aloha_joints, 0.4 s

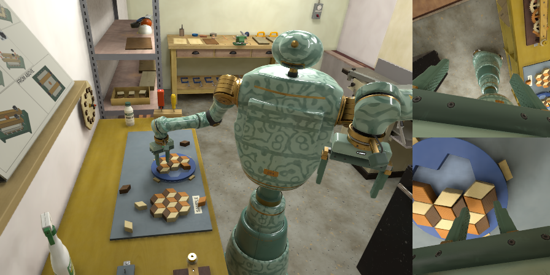R joints -38 17 54 116 83 -122 -50, 83 -539 80, 0 -1 -100, 84 -54 0, 43. L joints 129 32 -110 80 161 -120 86, 480 201 503, 0 0 -100, 0 -100 0, 110. Torso joints 480. Base. Camera 1087 69 935, -80 -30 -52, -37 93 4
[2.254, 0.556, -1.911, 1.402, 2.809, -2.088, 1.495, 1.00, -0.665, 0.305, 0.943, 2.024, 1.446, -2.123, -0.871, 0.39, 0.480, 0.000, 0.000, 0.000]

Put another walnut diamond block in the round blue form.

[2.253, 0.557, -1.911, 1.405, 2.808, -2.086, 1.494, 1.00, -0.425, 0.504, 0.820, 1.803, 1.459, -2.200, -0.404, 0.39, 0.481, 0.000, 0.000, 0.000]
